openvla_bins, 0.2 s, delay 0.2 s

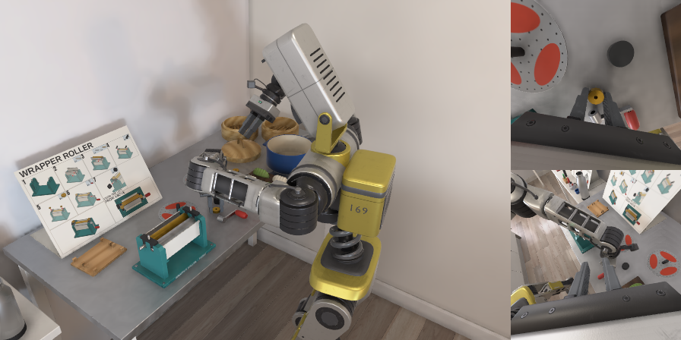R -33 -122 1411, -59 80 3, -53 -42 73, 24. L -140 139 1551, 0 86 51, 97 -12 20, 27. Base. Camera 1794, -1 -86 -51

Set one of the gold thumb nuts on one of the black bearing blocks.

128 128 128 128 128 128 56 112 110 101 131 102 134 1 128 128 128
